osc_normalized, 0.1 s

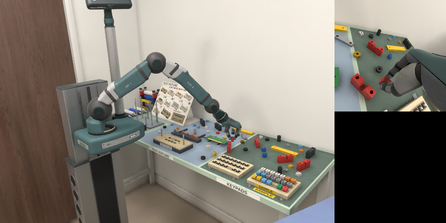R 406 579 953, -13 15 -98, 74 68 1, 3, tips 16 32 124, 16 56 126, 6 45 63. Base. Camera 1138 -514 1518, -72 62 -30, 67 74 -6

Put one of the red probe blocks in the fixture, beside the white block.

[-0.131, -0.045, 0.007, -0.010, -0.011, 0.060, 1.00, 0.000, 0.000, 0.000, 0.000, 0.000, 0.000, 0.000, 0.000, 0.000, 0.000, 0.000, 0.000]
